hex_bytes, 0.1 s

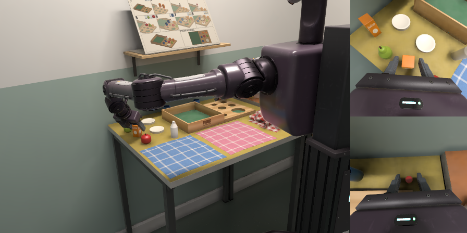R 236 521 1643, -36 77 53, 83 0 56, 45. L -202 496 1202, 27 77 58, 91 1 -42, 55. Base. Camera 539, -2 35 94, 100 6 0

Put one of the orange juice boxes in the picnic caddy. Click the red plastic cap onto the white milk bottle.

800800800800800800C3F80080880C800800800AC8800800800
